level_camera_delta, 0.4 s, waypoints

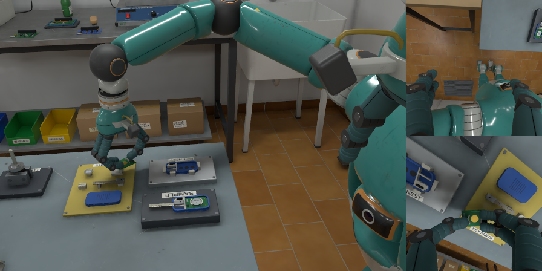R -185 471 652, 0 100 0, -76 0 -65, 17, tips 0 -18 129, 12 16 130, -12 16 131. L 147 197 217, 0 100 0, -9 0 100, 126, tips 0 75 145, 12 -74 147, -12 -74 147. Base. Camera 507, -1 53 85, 100 2 0

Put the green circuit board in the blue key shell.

R542500502500412499485t500504498i500498499m500497499 L500500500 B500500500
